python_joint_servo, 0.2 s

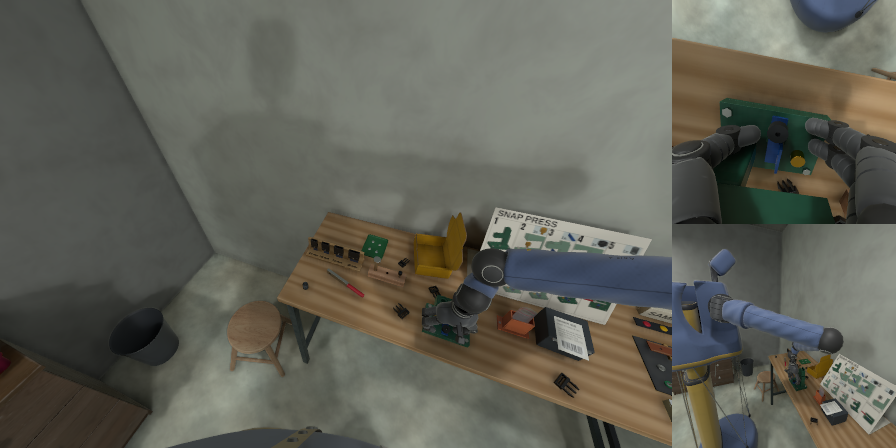R joints 77 50 -113 121 -62 -32 68, 565 -265 36, 14 -2 -99, 4 100 -1, 58, tips 0 -41 168, 15 36 170, -15 44 173. Torso joints 863. Base. Camera 136 10 882, 70 15 -70, 20 -98 0
arm.servo_j([1.348, 0.874, -1.980, 2.111, -1.086, -0.553, 1.194])
arm.gripper.move(0.058)
arm.move_thumb(0.000, -0.041, 0.168)
arm.move_index(0.015, 0.036, 0.170)
arm.move_middle(-0.015, 0.044, 0.173)
torso.move(0.863)
base.move(0.000, 0.000, 0.000)

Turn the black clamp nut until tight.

arm.servo_j([1.337, 0.879, -1.983, 2.139, -1.061, -0.646, 1.243])
arm.gripper.move(0.080)
arm.move_thumb(0.000, -0.052, 0.176)
arm.move_index(0.015, 0.053, 0.179)
arm.move_middle(-0.015, 0.050, 0.178)
